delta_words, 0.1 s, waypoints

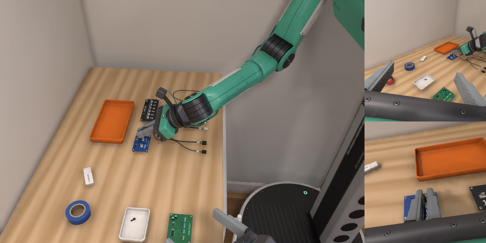R -129 722 736, -82 56 9, 9 -3 100, 7. L 26 542 300, -67 17 72, 74 23 64, 110. Camera 1665, 0 68 74, 100 0 0

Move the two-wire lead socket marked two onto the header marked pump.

R down 1 tipaway 0 close 7 L right 0 tipaway 0
